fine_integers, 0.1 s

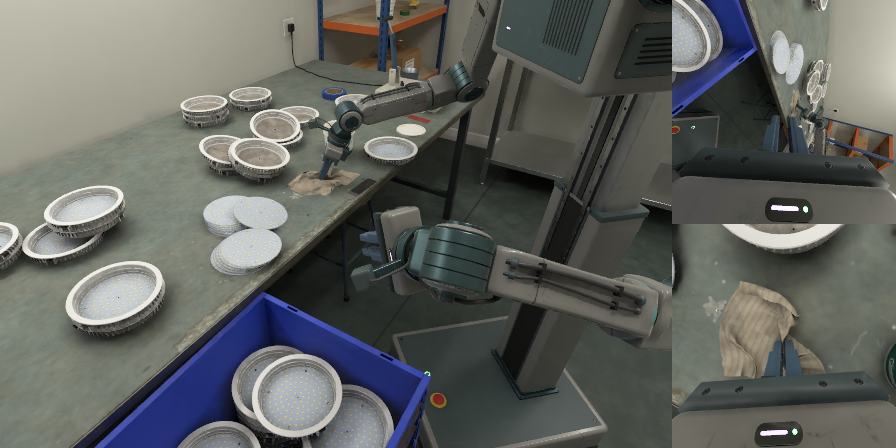R 439 -473 768, 37 -10 -93, -26 -97 0, 4. L 463 171 1003, 24 -83 -51, 10 -50 86, 12. Camera 607 657 1412, -15 -79 -59, -98 19 -1
43891,-47326,76825,30095,-3979,5917,375,46257,17110,100282,20988,2534,1892,1241

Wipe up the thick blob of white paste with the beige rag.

43884,-47333,76885,30107,-3982,5864,470,46270,17114,100273,20978,2520,1889,1241
